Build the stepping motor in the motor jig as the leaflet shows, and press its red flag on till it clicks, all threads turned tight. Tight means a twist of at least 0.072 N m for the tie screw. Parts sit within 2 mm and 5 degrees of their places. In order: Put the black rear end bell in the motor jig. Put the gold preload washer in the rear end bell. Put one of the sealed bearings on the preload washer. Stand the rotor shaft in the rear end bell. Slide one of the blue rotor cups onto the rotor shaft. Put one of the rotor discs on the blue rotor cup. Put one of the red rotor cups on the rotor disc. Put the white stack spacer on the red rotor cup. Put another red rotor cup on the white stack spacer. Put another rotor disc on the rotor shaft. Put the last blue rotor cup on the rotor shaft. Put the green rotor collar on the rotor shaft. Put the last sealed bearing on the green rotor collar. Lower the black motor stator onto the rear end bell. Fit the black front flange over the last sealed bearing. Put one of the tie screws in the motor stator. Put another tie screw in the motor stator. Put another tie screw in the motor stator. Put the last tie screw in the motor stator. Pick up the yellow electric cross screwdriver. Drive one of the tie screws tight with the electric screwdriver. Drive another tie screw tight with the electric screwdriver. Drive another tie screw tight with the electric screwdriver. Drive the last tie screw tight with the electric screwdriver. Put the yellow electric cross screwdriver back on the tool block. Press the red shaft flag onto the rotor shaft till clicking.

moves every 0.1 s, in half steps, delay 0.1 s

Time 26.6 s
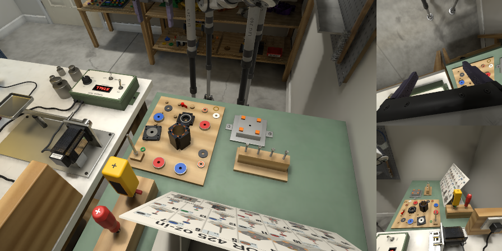C551 R466596441500600500591501459110e548560410

hold
R500496500
R500482500e500482500
R500466500e500464500
R500450500e500452500
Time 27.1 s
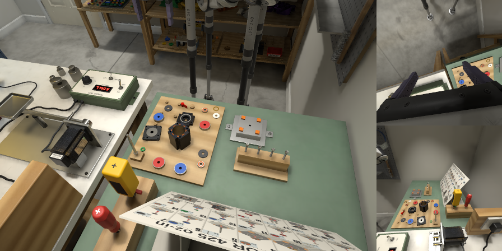C551 R466593441499600500591501459110e548559410

R500444500e498450501
R500446500e498452501
R500456500e500456500
R500460500e500458500
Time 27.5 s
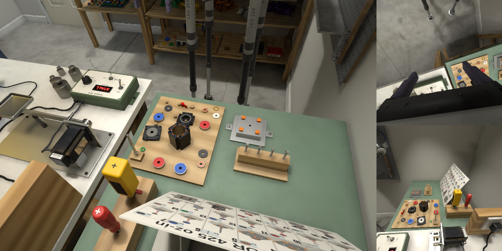C551 R465583441499600500591501459110e548549411

R500458500e500458500
R500462500e500460500
R500474500e501466498
hold
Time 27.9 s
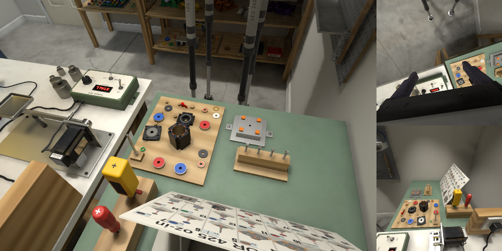C551 R465574441499600500591501459110e548540411

hold
hold
hold
hold
R505500491
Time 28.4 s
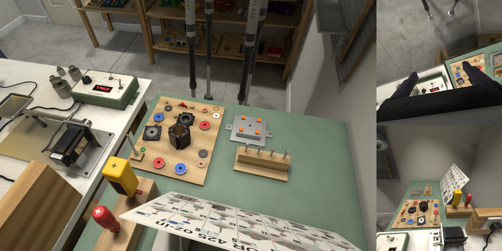C551 R466574441500600500591501459110e548538410

R513504477500502500500
R524508453500506500500
R535512431500508500500e552524513
R544516415500510500500e569512529
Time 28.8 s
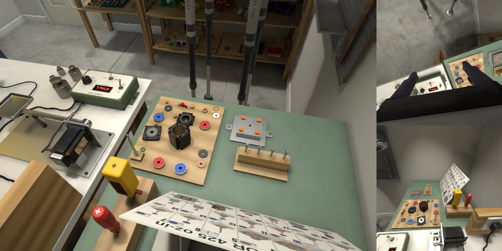C551 R468575436499600500591501458110e551541410

R551518405500510500500e574500541
R553518399500512500500e563508535
R553518399498512499500e554500537
R553518399498512499500e542508527
